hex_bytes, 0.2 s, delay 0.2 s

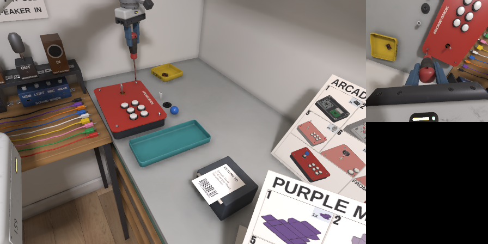R -172 325 866, 0 100 1, -50 1 -87, 31. Base. Camera 554, 4 63 77, 100 -6 0

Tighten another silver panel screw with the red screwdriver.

80380084B8028067DFCDA800800800
